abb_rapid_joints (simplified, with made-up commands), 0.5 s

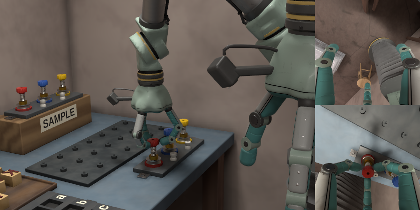R joints 146 22 119 128 42 30 -136, 216 -516 62, -1 1 -100, -94 -34 0, 33, tips 0 -25 133, 21 12 133, -21 12 132. L joints 116 25 -86 97 -108 126 -58, 445 87 258, 0 0 -100, 0 -100 0, 142, tips 0 82 147, 71 -41 147, -71 -41 147. Torso joints 253. Base. Camera 826 362 468, -56 -78 -28, -81 59 -2
T_ROB_R: MoveAbsJ [146.1,22.2,119.3,127.6,42.1,29.9,-135.8], v10, fine, tool0;
T_ROB_R: g_MoveTo 32.7;
T_ROB_R: Set_thumb [0.0,-24.5,132.6];
T_ROB_R: Set_index [20.9,12.0,132.5];
T_ROB_R: Set_middle [-21.1,12.3,132.4];
T_ROB_L: MoveAbsJ [116.3,24.9,-86.5,97.5,-108.3,125.5,-58.3], v10, fine, tool0;
T_ROB_L: g_MoveTo 142.1;
T_ROB_L: Set_thumb [0.0,82.0,146.6];
T_ROB_L: Set_index [71.1,-41.0,146.5];
T_ROB_L: Set_middle [-71.1,-41.0,146.5];
Set_torso [252.6];
Set_base [0.0,0.0,0.0];

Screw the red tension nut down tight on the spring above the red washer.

T_ROB_R: MoveAbsJ [140.9,19.7,116.6,127.5,49.2,36.9,-121.9], v50, fine, tool0;
T_ROB_R: g_MoveTo 21.4;
T_ROB_R: Set_thumb [0.0,-17.3,132.6];
T_ROB_R: Set_index [16.9,10.0,132.6];
T_ROB_R: Set_middle [-15.1,9.1,132.5];
Set_base [0.1,0.0,0.0];
